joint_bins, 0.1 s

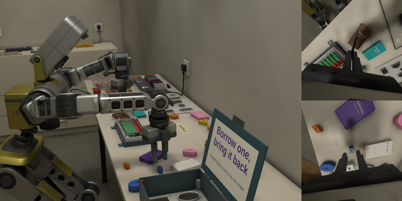R joints 117 49 -121 64 -70 89 -109, 529 -397 860, 0 0 -100, 86 51 0, 28. L joints 103 37 -80 113 107 -102 43, 364 116 901, -1 0 -100, 59 81 0, 5. Torso joints 230. Base. Camera 516 -1533 1430, -1 95 -30, 100 0 -3

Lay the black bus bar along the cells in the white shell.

128 128 128 128 128 128 128 65 127 108 130 117 124 129 109 0 128 128 128 128
